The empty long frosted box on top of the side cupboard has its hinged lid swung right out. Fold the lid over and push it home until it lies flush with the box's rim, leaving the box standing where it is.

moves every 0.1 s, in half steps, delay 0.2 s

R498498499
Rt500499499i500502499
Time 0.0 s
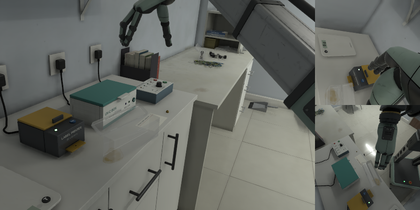C523 R496530426500600500406500466096t515488623i521606624m504606625r487607622e532490419

Rt500492497i500509496m500505498r500503499
Rt498485492i500513492m500514492r500510495
Rt499480487i500521486m500516488r500514491
Rt499484487i500517486m500515488r500519485
Rm500512490
Rt501496495r500509493
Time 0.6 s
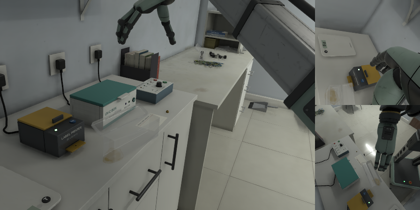C523 R496530426500600500406500466096t514470613i521622614m504621616r487618615e532490419

Rr500504497
Rt501500500i500499500m500500501r501500500
R497506498503504502500t501504505i500496504m500496504r500495504
R491518499510510506500i500495504m500495504
R485536503518518508500t500503502i500501500m500499500
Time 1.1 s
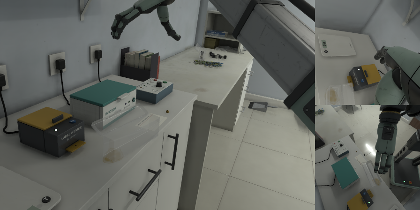C523 R496530426500600500406500467096t515465608i521628609m504629610r488629606e532490419

R477550503524526511500t500507503i500497501m500497501
R475562507525532512500t499500500i500498501m500498501
R475568507521536512500t500501501m500499501
R477570508514540512500t500506504i500495503m500498501
R477572508507542511500t500515508i500490505m500495502
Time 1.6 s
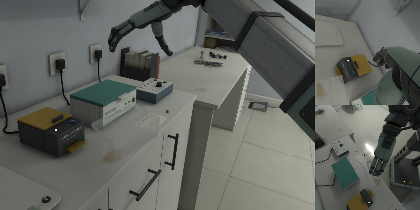C523 R492542429494598516401496486096t515470612i521624611m504625612r487625609e533502408

R480570507503544511500t500499499i500501499m500501500
R483570506498544511500t500492496i500505498m500502500
R484568504494544510500
R485568505490542510500
R487570506488542509500t500499499
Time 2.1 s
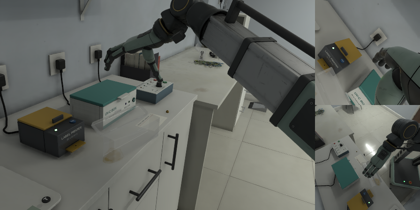C523 R487558431492598519403488519096t515470613i521624612m504625613r487625609e532518399

R490574506484540507500
R491574504485538505500
R494572503485536503500
R495568501486530501500
R496560502488524500500
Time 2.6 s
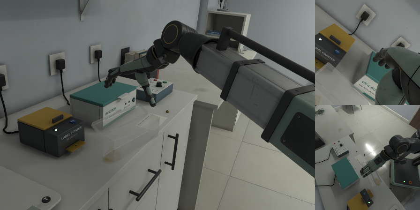C523 R485575432492599510414488549096t515469612i521624612m504625613r487625609e529532396

R497542501492516498500
R498522499497508498500
hold
hold
hold
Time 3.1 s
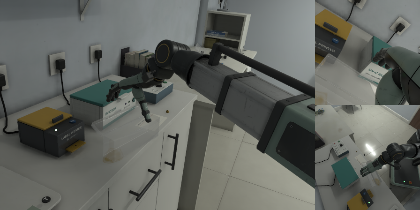C523 R485583432493600505421491560096t515469612i521624612m504625613r487625609e527538395

hold
hold
R497496498
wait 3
R495520504498500496500t500502501i500498502m500498502r500498502
R492540509496498495500t500506503i500494504m500494504r500495504
R490552510495498493500t500508505i500491506m500491506r500492506
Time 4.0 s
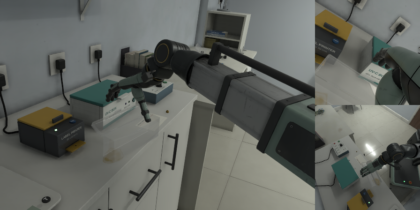C523 R485583432493600505420491560096t515469612i521624612m504625613r487625609e527539396

R493546505495500493500t500509506i500489507m500490507r500490507
R495534501i500489507m500490507r500489507
R496520500498500499500t500505503i500489506m500489506r500489506
R501502498507500508500t500504502i500490504m500489503r500489504
R506486494516500521500t500506503i500489502m500489501r500489502
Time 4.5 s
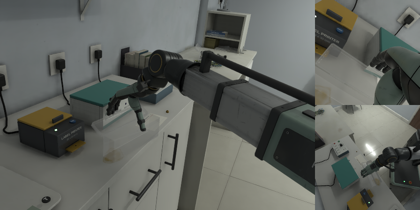C523 R484593433498600502420497560096t515480619i521610622m504611623r487612619e524545399

R513478489523500532500t500507503i500492501m500489500r500490501
R518476485526500536500i500493501m500489501r500490500
R523480481527500536500t500497498i500500501m500494500r500491500
R524484479527500536500m500495500r500501500
R526490478528500539500t500506502i500495501m500499500r500499500
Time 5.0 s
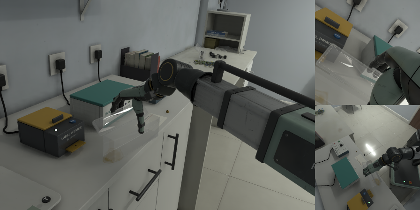C523 R485590432479597515422474558093t515487622i521597625m504593625r487595622e535550390

R526496478527500536500t500516505i500489501m500498500r500499500
R528504479521500528500t500523505i500486500m500497500r500498500
R526510483514500520500i500490500r500497500
R516510488t500516503i500487499m500492500
Rt500514501i500492499m500494500
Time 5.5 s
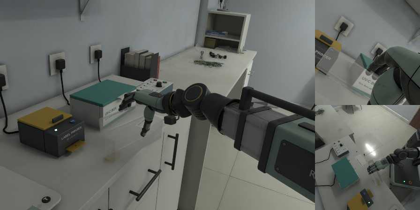C523 R490588428455583533433444549072t515501625i521586626m504589625r488593622e547560379

Rt500512500i500491499m500491499r500497500
R498500499500500500500t501508498m500493499
Rt500500498i500504500m500503500
Ri500508500m500507500
Rt499500499i500501500m500497501r500488500
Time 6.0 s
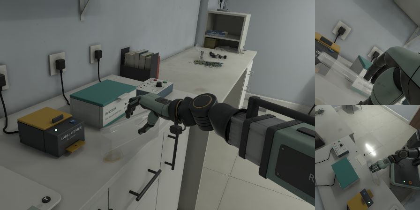C523 R492589427453581535435441548043t516518626i521574625m504578624r488588622e549562378

Rt500497499i500501500m500496500r500492500
Rt500494499i500503500m500500501r500498500
Rt500490500i500508500m500508500r500507500
Rt500490500i500509500m500510500r500509500
hold
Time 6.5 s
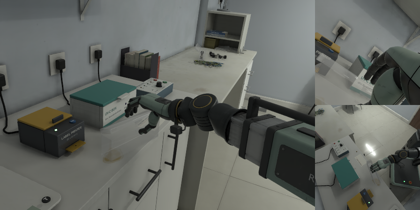C523 R492589427453581535435441548053t515513624i521581625m504581626r488582622e549562378

hold
R508498491499502497500t500499500m500501500
R519496483497502494500t500497500i500503500m500503500r500503500
R527500476494502490500
R530506476493500489500m500502500
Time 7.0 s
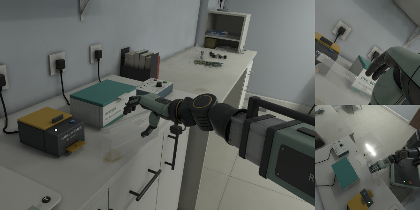C523 R492589427453581535435442548070t515505624i521589625m504589625r488589622e549562378

R525514480493500492500
R518518485493500492500
R509520492
R502518497
R499516497m500499500
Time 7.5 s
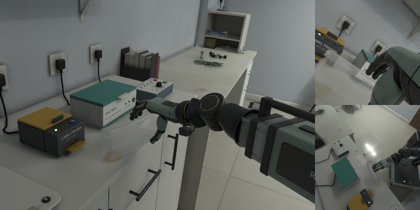C523 R499592422459586531431449552075t515502624i521592625m504592625r487592622e553560373

R497518501
Rm500497501
Ri500497501m500495501
Ri500496501m500494501
Ri500495501m500493501
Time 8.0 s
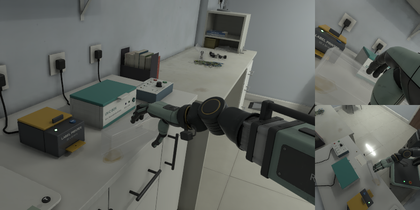C523 R499594421459586531432448552078t515502624i521595625m504596624r487592622e554562373

Rm500492502
R495506501t500497500i500498501m500494502r500503500
R496484500t500493500i500502501m500498502r500507500
R498456499497498494500t500491500i500505501m500503502r500510500
R506426494493500492500t500490499i500510499m500510501r500510500
R516406488491500488500t500493499i500509498m500511499r500508500
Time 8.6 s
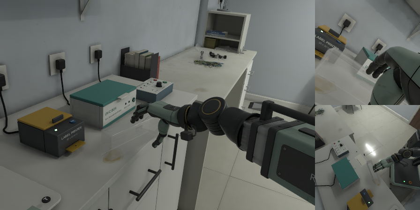C523 R499592421459586531431449552083t515497625i521596626m504594626r487597622e553559373

R523408481488500484500m500507498
R529420477486500480500
R529440477485500482500
R524458482488500484500
R513478489
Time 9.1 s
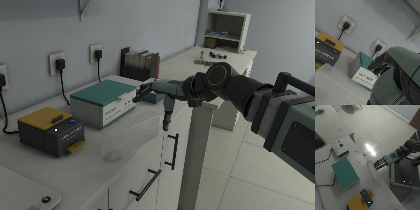C523 R504574418469592523426461555096t515488623i521606624m504606625r487607622e555540372

hold
R499498497
hold
hold
hold
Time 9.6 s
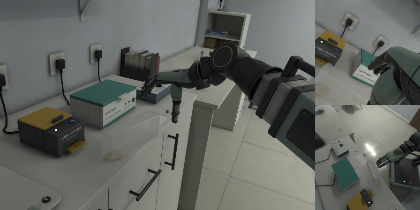C523 R507570416474595520424468557096t515488623i521606624m504606625r487607622e555536372

hold
hold
R497500498
hold
hold
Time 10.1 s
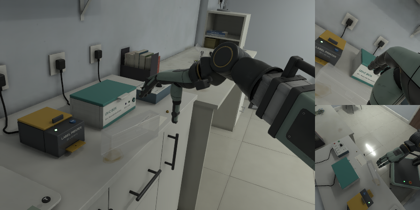C523 R507570416474595520424467557096t515488623i521606624m504606625r487607622e555536372

hold
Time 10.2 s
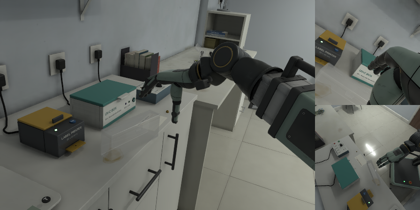C523 R507570416474595520424467557096t515488623i521606624m504606625r487607622e555536372

hold
hold
hold
hold
hold
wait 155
done
